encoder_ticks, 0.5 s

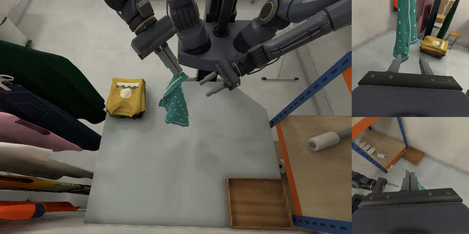R joints -7 1 -16 92 30 59 -64, 497 -224 432, 53 59 -61, 67 -73 -13, 1. L joints 6 44 38 128 -20 -27 -35, 407 -113 218, 40 -84 -36, -90 -43 1, 49. Torso joints 535. Base. Camera 817 -208 817, -42 -3 -91, -3 100 -2
1969,2065,1867,3098,2393,2716,1322,1,2121,2552,2478,3505,1822,1745,1645,49,535,0,0,2048

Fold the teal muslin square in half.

1979,2069,1860,3088,2407,2754,1288,0,2104,2564,2473,3495,1829,1737,1640,49,535,0,0,2048
